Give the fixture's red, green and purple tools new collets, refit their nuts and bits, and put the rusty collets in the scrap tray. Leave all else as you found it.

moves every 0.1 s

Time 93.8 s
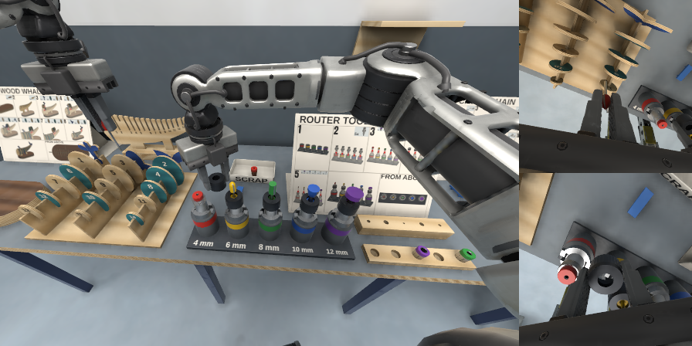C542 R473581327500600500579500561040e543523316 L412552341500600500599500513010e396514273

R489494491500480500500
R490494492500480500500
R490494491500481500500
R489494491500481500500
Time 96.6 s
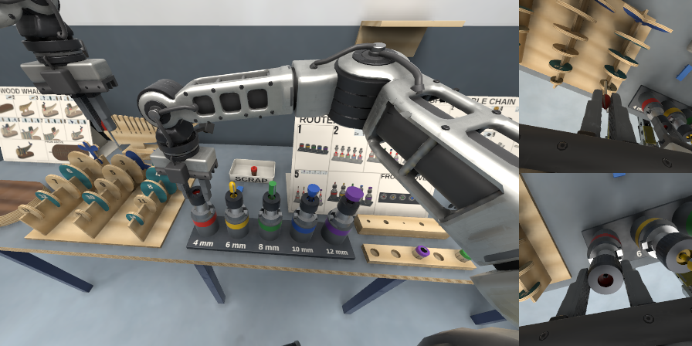C542 R462585319500600500597500475040e534522314 L412551341500600500599500513010e396514273

R500501500500556500500
R500501500500556500500
R500501500500555500500
R500501500500555500500
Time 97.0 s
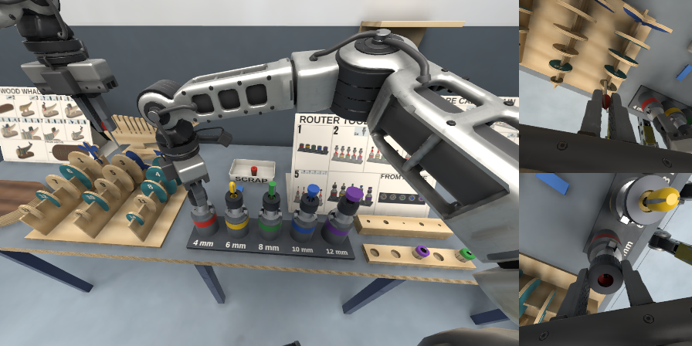C541 R462585319500600500548500412040e533519314 L412552341500600500599500513010e395514273

R500501500500556500500
R500501500500556500500e498491497
R500501500500556500500
R500501500500556501500
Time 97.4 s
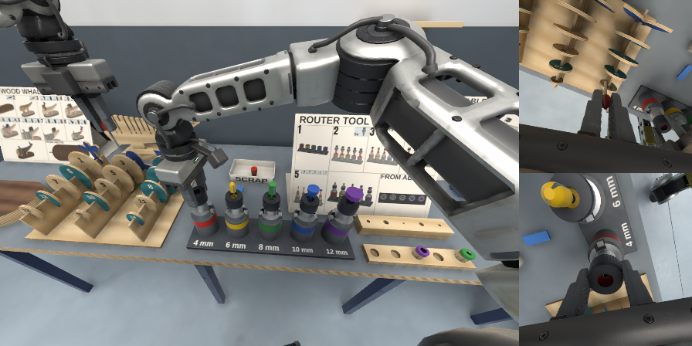C541 R462585319500600500469501405040e532516313 L412552341500600500599500513010e395514273

R500501500500556501500
R500501500500556500500e497489495
R500501500500556500500
R500501500500556501500
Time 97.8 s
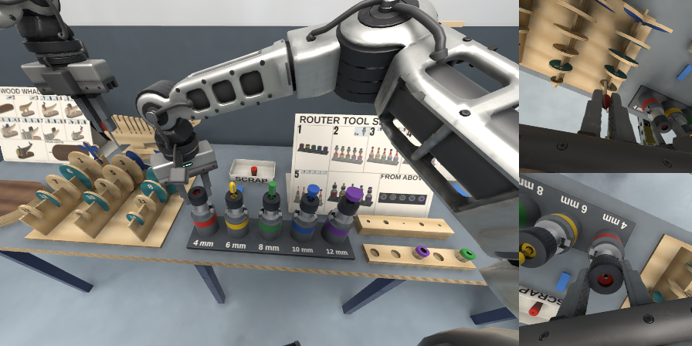C541 R462585319500600500409501458040e531512311 L412552341500600500599500513010e396514273

R500501500500555501500
R500501500500555500500
R500501500500556500500
R500501501500556500500e494487492
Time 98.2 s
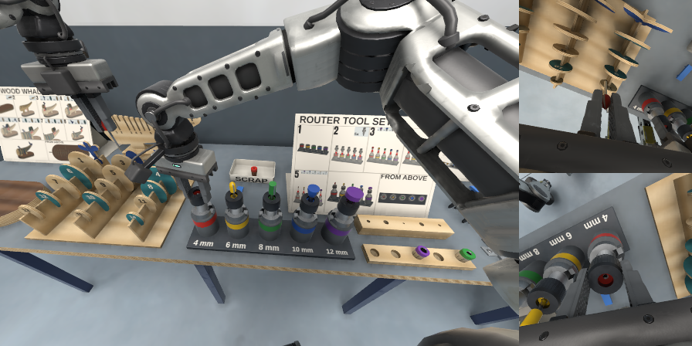C541 R462585319500600500407500538040e530508309 L412552341500600500599500513010e396514273

R501501500500556500500
R501501500500556500500
R501501500500552500500
R501501500500533500500
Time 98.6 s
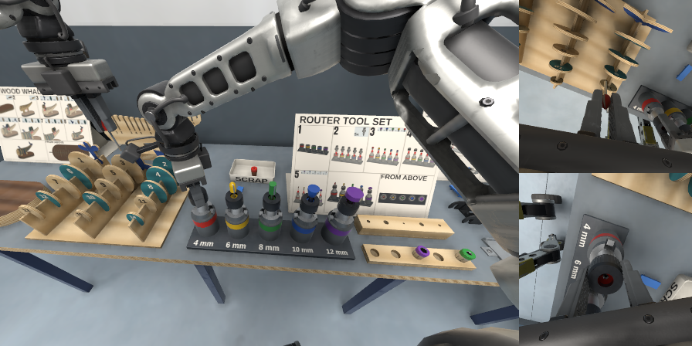C542 R462585319500600500463500593040e527503305 L412552341500600500599500513010e396514273

hold
R501501500500502499500
hold
hold
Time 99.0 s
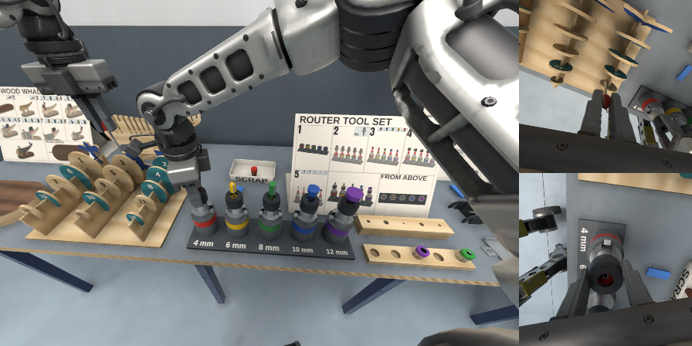C542 R462585319500600500473500596040e527502304 L412552341500600500599500513010e396514273

R501501500500499500515
hold
hold
hold
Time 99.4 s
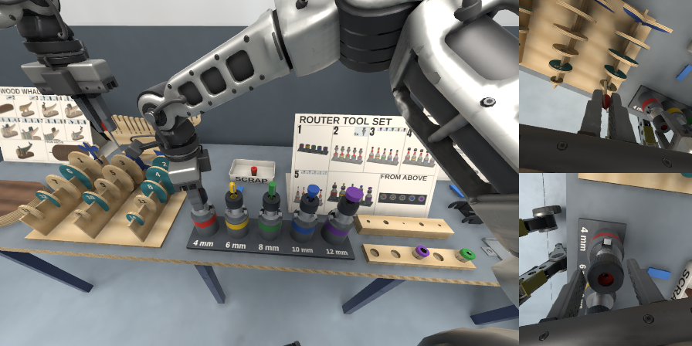C542 R462585319500600500473500596055e527502305 L412552341500600500599500513010e395514273

R500500500500496500500
R500500500500477500500
R500500500500456500500
R500500500501445500500
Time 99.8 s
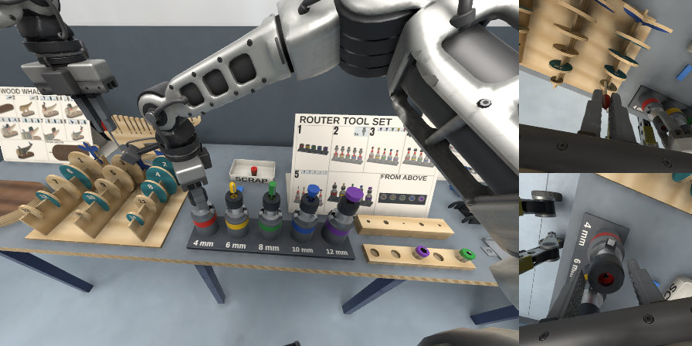C541 R462585319500600500452501588055e528504306 L412552341500600500599500513010e395514273

R500500500501443500500
R500500500500443500500
R500500500500443500500
R500500500500444500500
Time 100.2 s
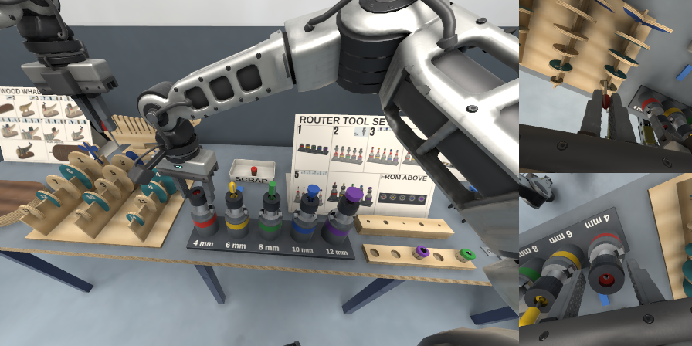C542 R462585319500600500401500513055e531509309 L412552341500600500599500513010e395514273

R500500500500444500500
R499500500500443500500
R500500500500443500500
R500500500500443500500e502507503
